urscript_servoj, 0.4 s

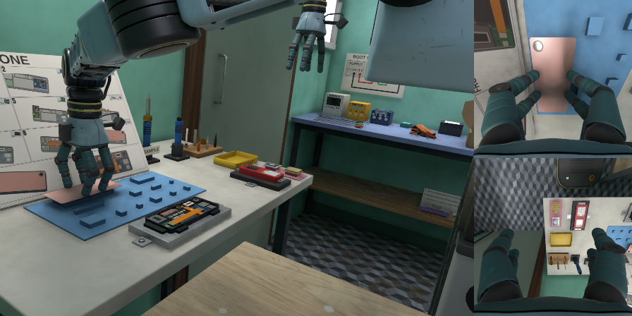R joints -9 126 16 130 122 -72 -47, 356 -270 1122, 0 0 -100, 0 100 0, 112, tips 19 -66 131, 19 66 131, -19 66 131, -19 -66 131. L joints 65 31 -81 58 -106 75 -153, 572 243 855, 0 0 -100, -100 0 0, 38, tips 18 27 131, 19 -28 131, -19 -27 131, -19 27 131. Torso joints 775. Base. Camera -9 659 1119, 49 -83 -26, -84 -53 11
servoj([-0.1484, 2.1986, 0.2849, 2.2750, 2.1216, -1.2519, -0.8181]) # right
rq_move(0) # right
set_thumb([0.019, -0.066, 0.131]) # right
set_index([0.019, 0.066, 0.131]) # right
set_middle([-0.019, 0.066, 0.131]) # right
set_ring([-0.019, -0.066, 0.131]) # right
servoj([1.1337, 0.5396, -1.4129, 1.0091, -1.8531, 1.3107, -2.6652]) # left
rq_move(168) # left
set_thumb([0.018, 0.027, 0.131]) # left
set_index([0.019, -0.028, 0.131]) # left
set_middle([-0.019, -0.027, 0.131]) # left
set_ring([-0.019, 0.027, 0.131]) # left
set_torso([0.775])
set_base([0.000, 0.000, 0.0000])

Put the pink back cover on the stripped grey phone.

servoj([-0.1462, 2.1977, 0.2840, 2.2770, 2.1212, -1.2522, -0.8169]) # right
servoj([1.1132, 0.7315, -1.4256, 1.4257, -1.8845, 1.3587, -2.4399]) # left
rq_move(201) # left
set_thumb([0.019, 0.019, 0.129]) # left
set_index([0.019, -0.017, 0.128]) # left
set_middle([-0.019, -0.016, 0.128]) # left
set_ring([-0.019, 0.016, 0.129]) # left
